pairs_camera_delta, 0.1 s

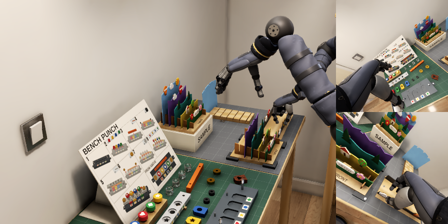R 487 40 1853, 4 90 43, -90 -16 40, 9, tips 15 29 125, 16 64 125, 6 44 74, -10 40 66, -22 40 60. L 215 -62 1274, 4 90 43, 89 16 -42, 96, tips 15 12 123, 21 -106 124, 4 -106 125, -13 -107 122, -28 -104 102. Base. Camera 929, -4 -90 -43

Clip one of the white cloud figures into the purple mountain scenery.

R: position x=-1 y=+6 z=+4 grip=-1 thumb thumb_x=+0 thumb_y=+0 thumb_z=+0 index index_x=+0 index_y=+0 index_z=+0 middle middle_x=+0 middle_y=+0 middle_z=+0 ring ring_x=+0 ring_y=-1 ring_z=+0 little little_x=+0 little_y=+0 little_z=+0 | L: position x=+0 y=+0 z=+0 | base forward=+0 left=+0 turn_left=+0.0
